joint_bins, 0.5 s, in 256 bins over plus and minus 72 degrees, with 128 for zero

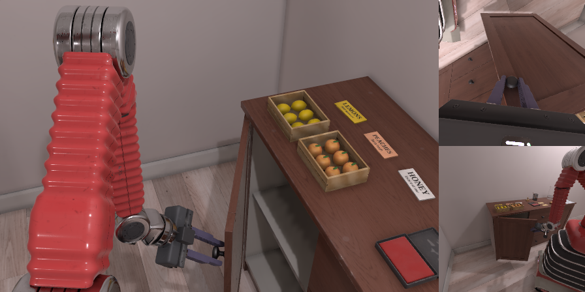R joints -23 48 138 63 -47 43, 454 -8 224, 50 -49 -72, 87 27 42, 34. Camera -203 -334 1190, 68 33 -65, 44 -90 0

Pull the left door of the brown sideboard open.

102 128 106 198 136 102 1
